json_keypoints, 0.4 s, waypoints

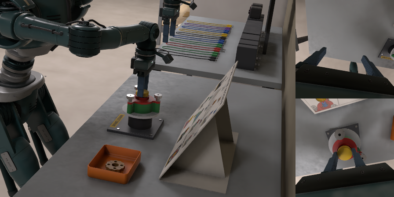R 449 -35 958, -1 0 -100, 2 -100 0, 43. L 440 352 1062, 0 0 -100, 0 -100 0, 110. Base. Camera 841 -1533 1540, -22 90 -37, 96 27 8
{"right": {"points": [449.6, -34.7, 1077.8, 448.4, -3.4, 957.7, 449.4, -66.3, 957.8]}, "left": {"points": [439.9, 351.8, 1181.8, 440.1, 286.8, 1061.8, 439.8, 416.8, 1061.8]}, "base": [0.0, 0.0, 0.000]}

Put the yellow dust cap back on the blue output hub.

{"right": {"points": [449.6, -34.8, 1067.4, 448.4, -7.7, 947.3, 449.2, -62.3, 947.4]}, "left": {"points": [440.3, 351.6, 1181.9, 440.5, 286.6, 1061.9, 440.3, 416.6, 1061.9]}, "base": [-0.2, 0.0, 0.000]}
